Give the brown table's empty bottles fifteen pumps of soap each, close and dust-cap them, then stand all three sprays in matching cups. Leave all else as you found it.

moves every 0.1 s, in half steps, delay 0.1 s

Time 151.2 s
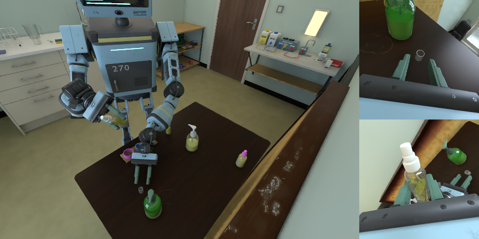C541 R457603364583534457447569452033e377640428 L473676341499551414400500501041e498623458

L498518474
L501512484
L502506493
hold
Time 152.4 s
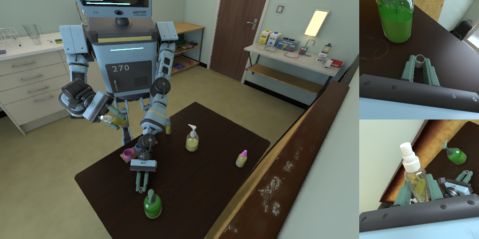C541 R457603364583534457447569452033e377640428 L472678337499550413400500501019e483618454

hold
hold
hold
hold
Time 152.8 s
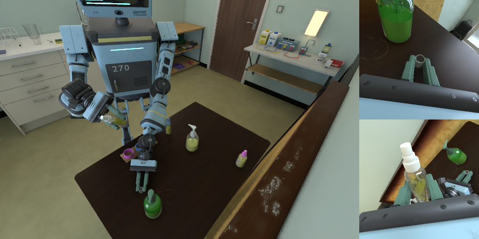C541 R457603364583534457447569452033e377640428 L472678337499550413400500501019e483618454

hold
hold
hold
hold
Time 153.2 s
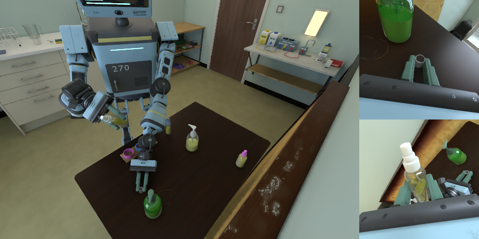C541 R457603364583534457447569452033e377640428 L472678337499550413400500501019e483618454

hold
hold
hold
hold
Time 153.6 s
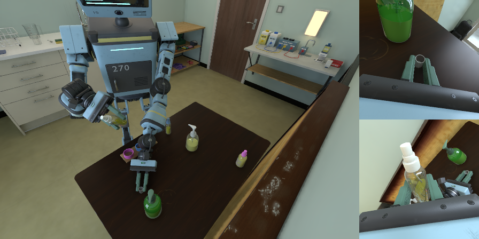C541 R457603364583534457447569452033e377640428 L472678337499550413400500501019e483618454

hold
hold
hold
hold
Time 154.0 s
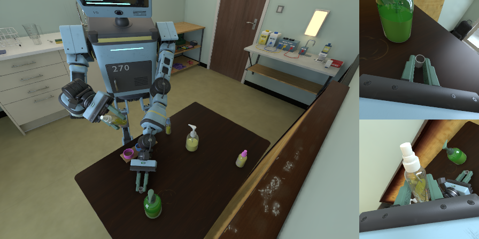C541 R457603364583534457447569452033e377640428 L472678337499550413400500501019e483618454

hold
hold
hold
hold
